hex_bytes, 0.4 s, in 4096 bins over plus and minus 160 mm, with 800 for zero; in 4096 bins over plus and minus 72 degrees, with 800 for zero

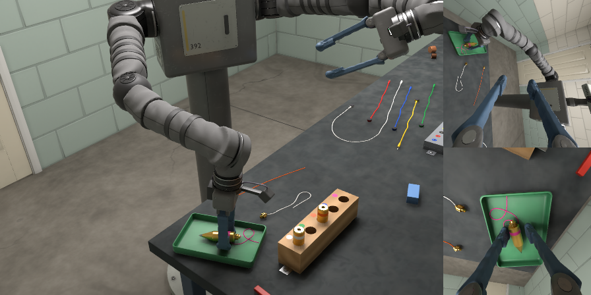R -46 752 831, -9 100 2, -24 0 -97, 37. L 210 381 980, -89 41 18, -25 -79 57, 50. Camera 1594, -4 52 86, 100 8 0

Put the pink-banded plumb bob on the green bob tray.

7B47F84CD805804800911800800800800800800989
